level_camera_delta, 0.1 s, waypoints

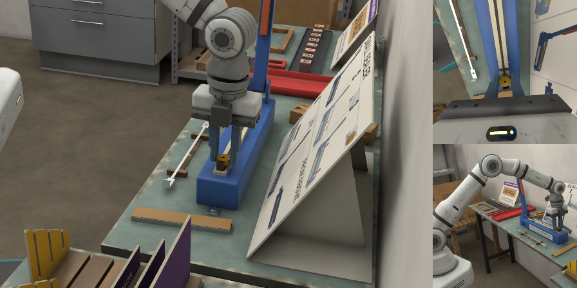R 33 506 900, -1 100 0, 96 1 -28, 25. Base. Camera 592, 2 47 88, 100 -4 0

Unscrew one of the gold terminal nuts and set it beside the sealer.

R497499500501413500495 B500500500
